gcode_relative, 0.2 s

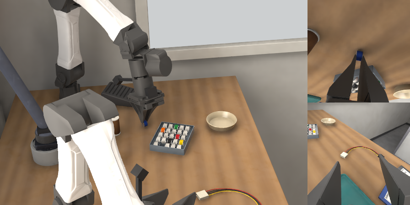R 289 -380 127, 77 59 -23, 63 -69 35, 75. L 276 85 26, 9 -24 -97, 92 39 -1, 11. Camera 144 -1192 859, 11 85 -52, 99 -16 -5

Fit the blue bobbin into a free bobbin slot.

T2 G91 G1 X1.8 Y-1.4 Z10.5 A0.3 B0.0 C-2.1 S7.8
